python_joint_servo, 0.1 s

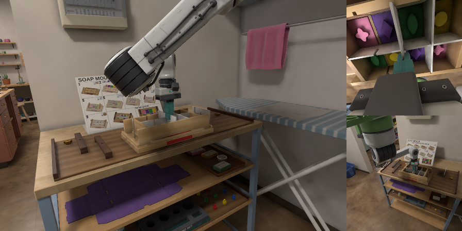R joints -63 52 90 104 -53 -98 -39, 735 12 940, 0 0 -100, 1 -100 0, 3. Torso joints 568. Base. Camera 25 407 1162, 83 -49 -26, -51 -86 -5
arm.servo_j([-1.096, 0.911, 1.578, 1.809, -0.921, -1.707, -0.674])
arm.gripper.move(0.003)
torso.move(0.568)
base.move(0.000, 0.000, 0.000)

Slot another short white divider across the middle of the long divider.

arm.servo_j([-1.098, 0.904, 1.586, 1.799, -0.912, -1.696, -0.667])
arm.gripper.move(0.000)
